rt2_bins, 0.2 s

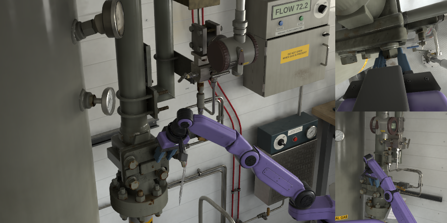R 583 188 1309, 43 -29 -86, -70 -70 -11, 31. Camera 150 1709 2285, 23 -86 -46, -97 -25 -3

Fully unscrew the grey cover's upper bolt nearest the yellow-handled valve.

0 128 128 128 128 128 128 139
